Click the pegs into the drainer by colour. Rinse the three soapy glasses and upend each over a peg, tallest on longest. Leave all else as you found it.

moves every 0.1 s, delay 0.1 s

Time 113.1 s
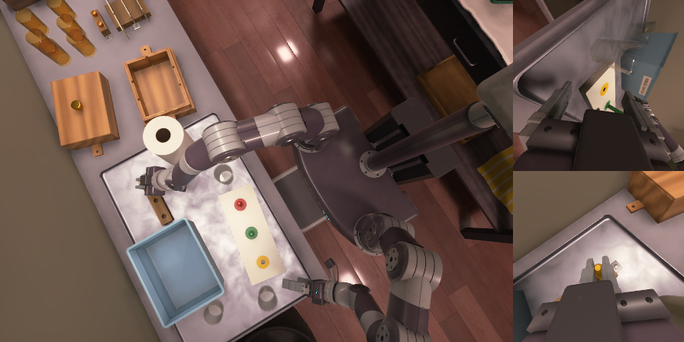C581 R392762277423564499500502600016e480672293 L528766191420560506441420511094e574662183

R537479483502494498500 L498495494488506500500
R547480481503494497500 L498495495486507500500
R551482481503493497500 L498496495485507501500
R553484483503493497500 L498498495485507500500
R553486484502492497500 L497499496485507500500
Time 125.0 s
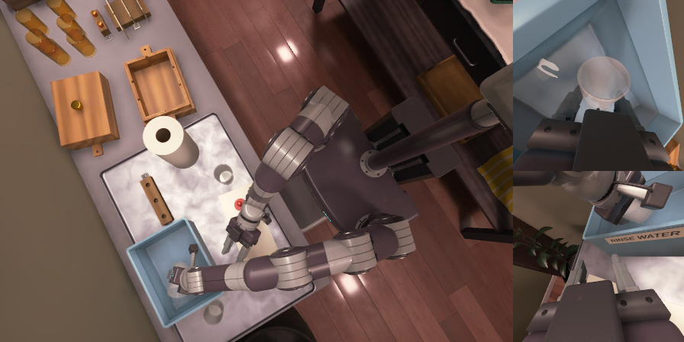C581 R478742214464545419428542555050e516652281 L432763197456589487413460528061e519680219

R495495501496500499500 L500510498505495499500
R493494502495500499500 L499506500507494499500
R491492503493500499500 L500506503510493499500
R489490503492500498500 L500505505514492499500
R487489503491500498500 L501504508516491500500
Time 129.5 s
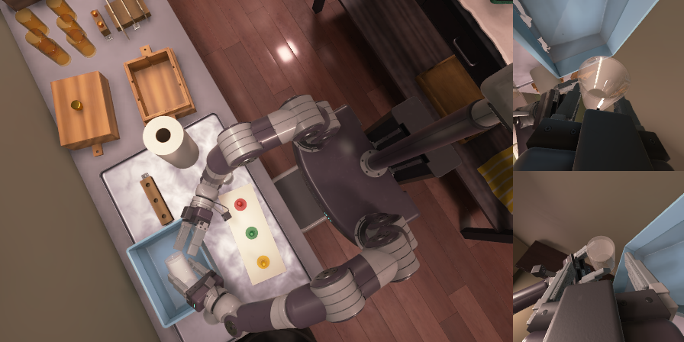C581 R445720222470484406443582504094e490668290 L442720211422543546438440450061e540659210

hold
hold
hold
hold
hold
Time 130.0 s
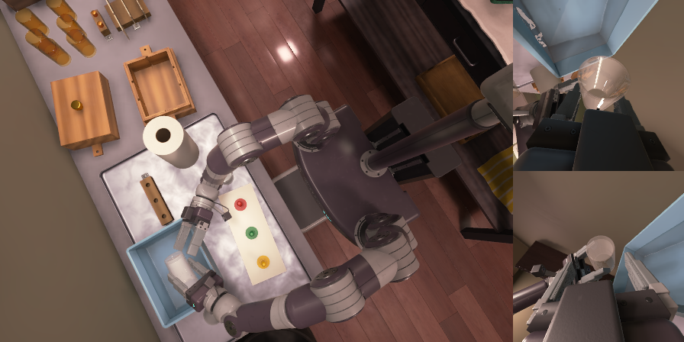C581 R445720222470484406443582504094e490668290 L442720211422543546437440450061e540659210

hold
hold
hold
hold
hold
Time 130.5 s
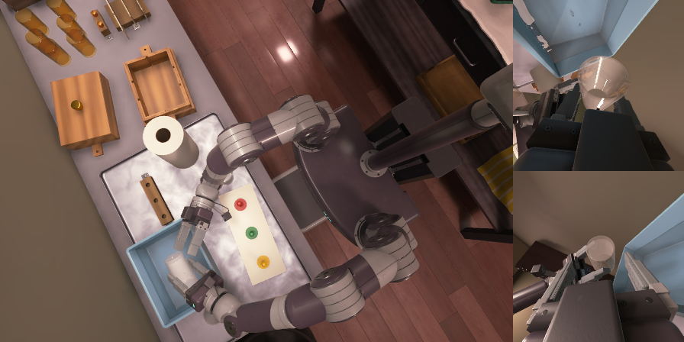C581 R445720222470484406443582504094e490668290 L442720211422543546437440450061e540659210

hold
hold
hold
hold
hold
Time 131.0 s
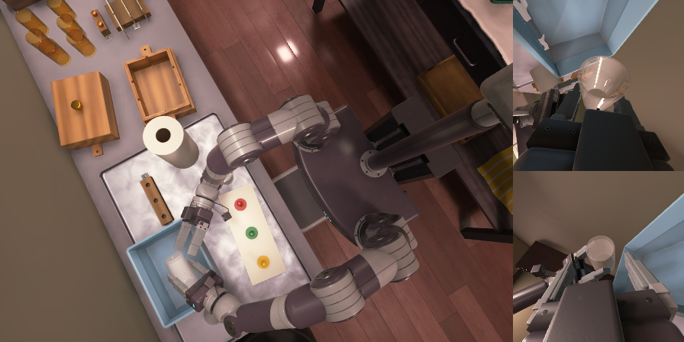C581 R445720222470484406443582504094e490668290 L442720211422543546437440450061e540659210

hold
hold
hold
hold
hold
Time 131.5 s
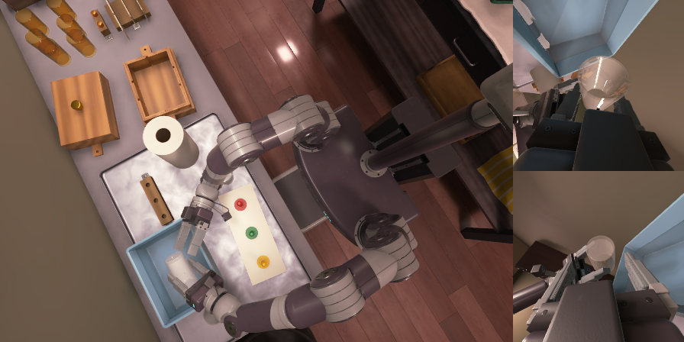C581 R445720222470484406443582504094e490668290 L442720211422543546437440450061e540659210

hold
hold
R499498495
R496498489
R493498483
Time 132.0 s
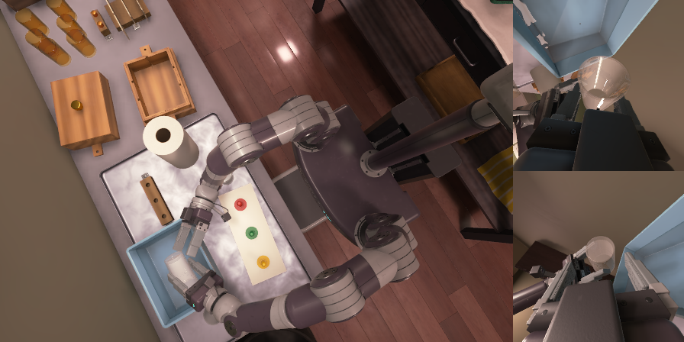C581 R445720221469484406443582504094e490668290 L442720211422543546437440450061e540659210

R492498481
R493498483499500500500
R496498487
R499499493
hold
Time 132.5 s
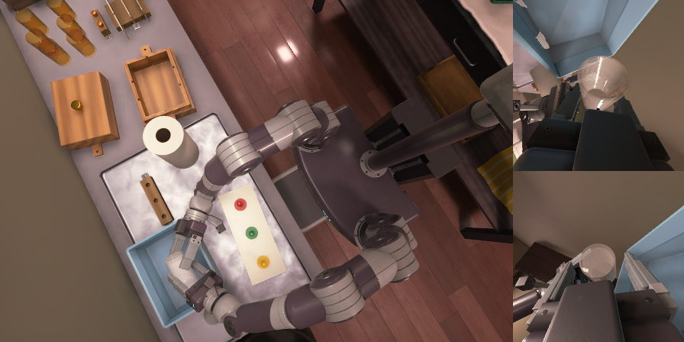C581 R441720212470483406443582503094e489671285 L442720211422543546437440450061e540659210

R501499501
hold
hold
hold
R501499500500501500460
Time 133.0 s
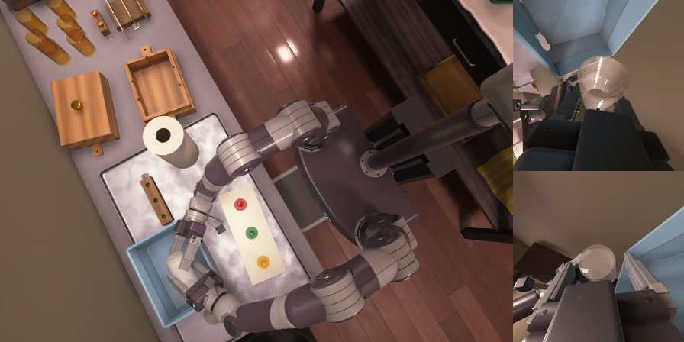C581 R441720212470483406443582503094e489671285 L442720211422543546437440450061e540659210

R501499500500501500460
R502499500500500500460
R502499501500499500460
R502499501500500500490
R502499501500500500490
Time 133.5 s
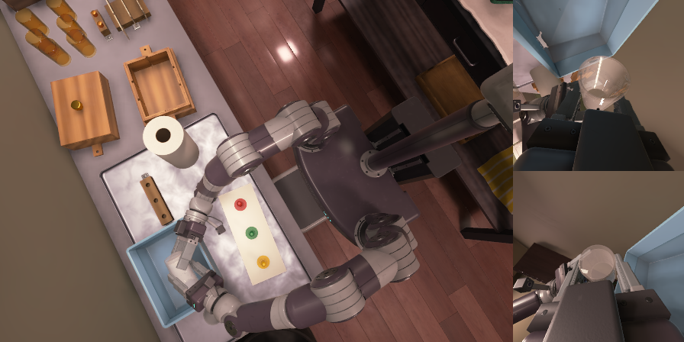C581 R441719212469483406443582503059e489671285 L442720211422543546438440450061e540658210

R502499500500500500490
hold
hold
R501499501
hold
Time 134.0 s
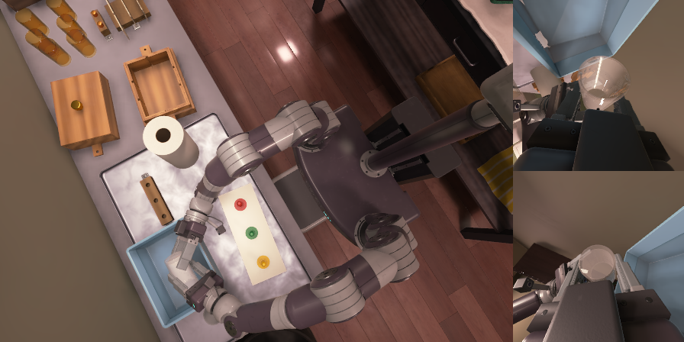C581 R441720212469483407443582504059e489671285 L442720211422543546437440450061e540658210

hold
hold
hold
L502499501500500501533
hold
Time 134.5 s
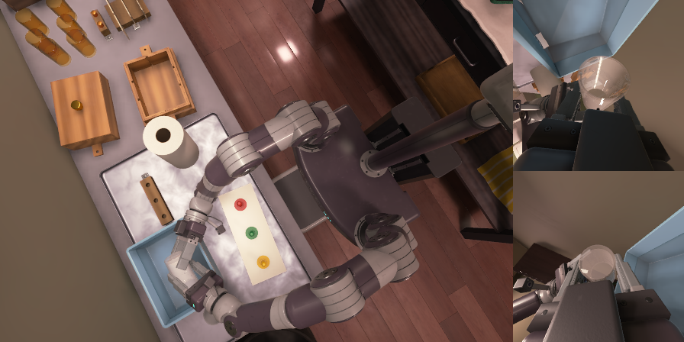C581 R441720212469483407443582504059e489671285 L442720211422543546437440450062e540659210

hold
L501499500
R502498500500500501500 L503499500499500500500
R503499500 L510497497497500501500
R505499501501500502500 L519495494495501502500
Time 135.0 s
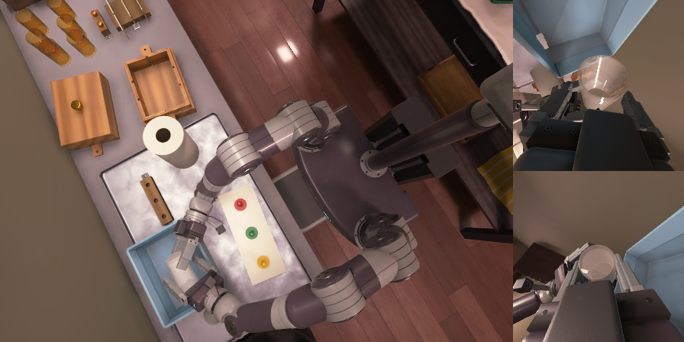C581 R441720212469483406443582504059e489671285 L443720211422543546438439451094e540658210

R507498502504500503500 L526497489491503502500
R510497503508500504500 L529500485486505503500
R511496505511500505500 L527503482482506503500
R512496505512499505500 L522504481481506503500
R513496505512498505500 L518506481481506502500
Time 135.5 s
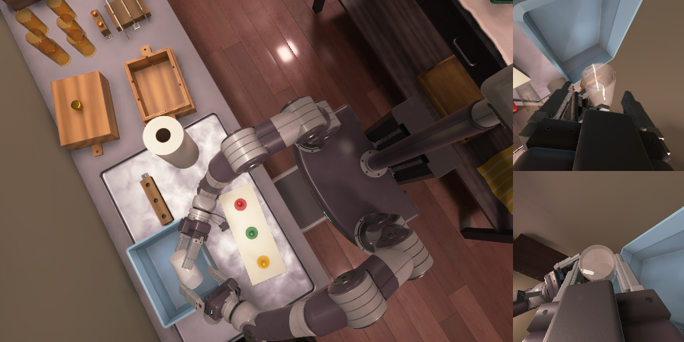C581 R445719213470493405438577514059e492666286 L455720204422548540439427470094e548653209

R514496505512498505500 L515505481482506503500
R517497506512498505500 L513505481482507503500
R520497505512497505500 L512504481482507503500
R521497505511497505500 L512504482482508503500
R521497504510497505500 L511504482482508504500
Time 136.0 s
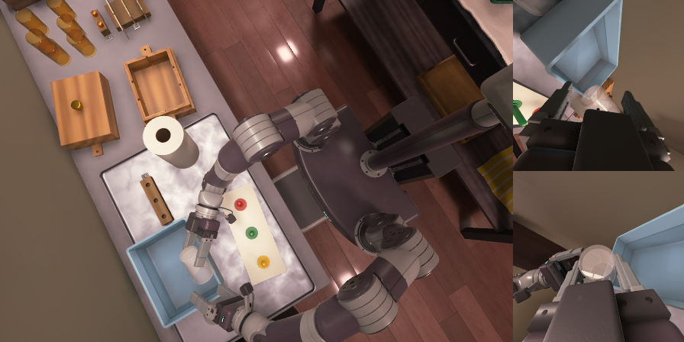C581 R452718216472510404431568527059e500655291 L461723194423555533441419499094e553652208

R521498504510497505500 L510506482483508504500
R521499505510496506500 L510507482483508503500
R521501505510496506500 L510510483483509503500
R520503505509496506500 L509511484483509504500
R520504505509496506500 L509514484483509504500
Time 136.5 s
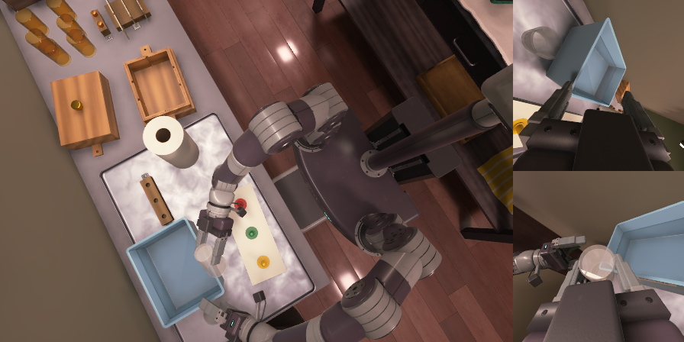C581 R463718218476526406423553535059e509647294 L467728184424560526451421537094e555653205

R520506506509496506500 L508514484483509503500
R520507506509496506500 L508515484483510503500
R519507506508495506500 L509515485483510503500
R519507506508495506500 L509515485484510503500
R518507507508495506500 L508515485484509503500
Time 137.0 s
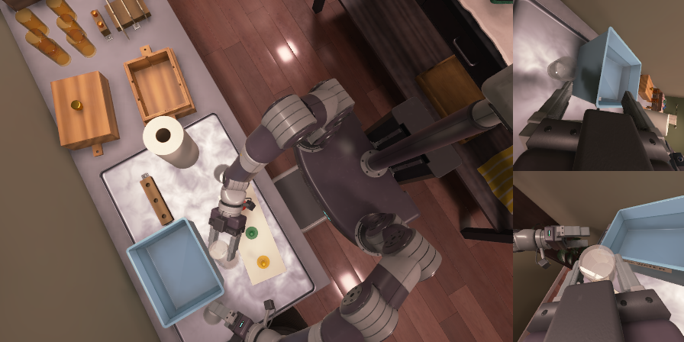C581 R473722221480538410415538536059e515643296 L471736175424562521465434567094e555658201

R518508507508496506500 L508515486483510504500
R518507507508495506500 L508515486483510504500
R519507508508495506500 L507515487484510503500
R517506508508495506500 L506516489484510503500
R517506508507495506500 L504518493483510503500
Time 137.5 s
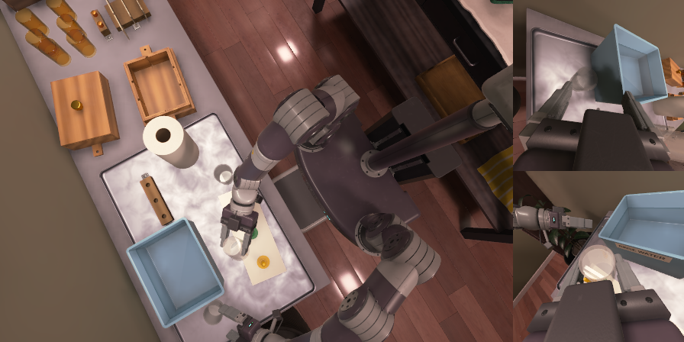C581 R482727224482549415409523533059e521641298 L474744167424563516482456588094e556664197

R517506508507495506500 L502518496483510503500
R517507509507495506500 L501518498484510502500
R517508510508494505500 L501518498484510502500
R517509510508494505500 L500519499484510503500
R516509510507495505500 L500518500485509503500
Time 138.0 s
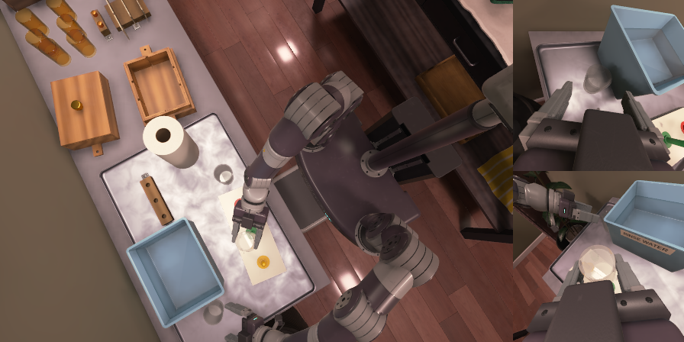C581 R490731228484559421404509526059e526639300 L475754165423563512502483599094e555672196

R513508508505496504500 L500513501488507502500
R509506506504497503500 L500508501491505501500
R505503504
L501501501499501500500
hold
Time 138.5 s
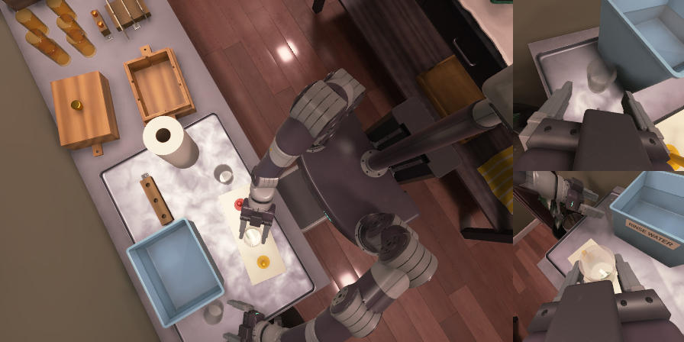C581 R495734231484564424402502522059e529639301 L474760164423563509511499599094e555678196

L501499500
hold
hold
R501499502
R500499502
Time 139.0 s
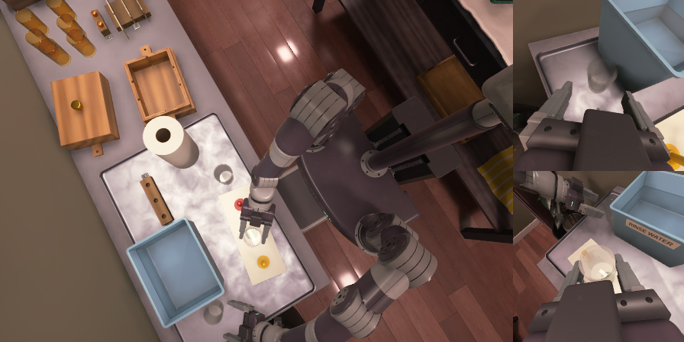C581 R495734231484564424402502522059e529639301 L474760164423563510512499599094e555678196

R500499502
hold
hold
R499508501500499500500 L496504503499501500500
R497518501e483509485 L491509505499503500500
